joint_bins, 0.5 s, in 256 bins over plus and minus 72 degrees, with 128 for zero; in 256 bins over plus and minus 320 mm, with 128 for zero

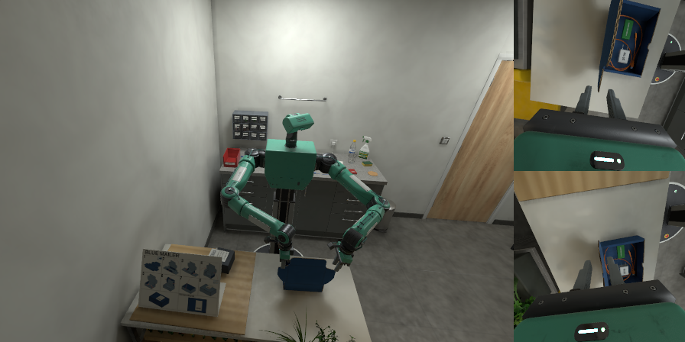R joints 82 14 -92 74 -96 84 -32, 662 -15 1107, -1 0 -100, -100 -5 1, 30. L joints 65 45 -66 88 81 -87 -48, 647 257 1106, 0 -20 -98, -100 -5 1, 30. Torso joints 851. Base. Camera 1514 -88 2122, -87 -8 -49, -10 99 2

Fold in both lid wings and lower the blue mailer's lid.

127 124 123 124 124 130 129 69 125 127 127 127 126 132 127 69 128 128 128 128
